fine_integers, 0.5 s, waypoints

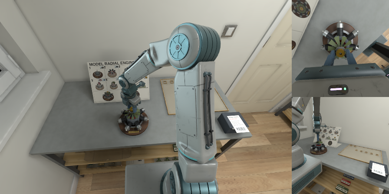R 471 185 150, 0 0 -100, -73 -68 0, 36. Base. Head -5 48. Camera 2 143 767, 67 -6 -74, -9 -100 0
47144,18515,15048,28792,-12463,-12,3639,0,0,0,-863,8367

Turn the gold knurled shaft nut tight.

47196,18480,14973,31055,4057,-32,3639,-7,3,-1,-853,8370
